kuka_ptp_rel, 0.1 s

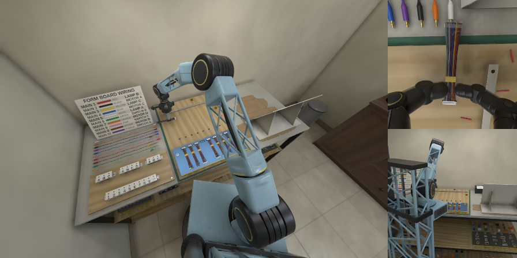R joints -25 55 23 79 -24 50 30, 679 501 37, 0 0 -100, 91 42 0, 8, tips 0 -18 157, 30 121 160, 0 13 160, -30 121 160. Torso joints 488. Base. Head 7 54. Camera 13 212 828, 59 7 -81, 12 -99 0

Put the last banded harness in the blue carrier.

PTP_REL {A1 0.02, A2 -0.09, A3 0.00, A4 0.12, A5 0.00, A6 -0.07, A7 0.02}
GRIP(7.0)
SET_thumb({thumb_x 0.0, thumb_y 0.9, thumb_z 0.1})
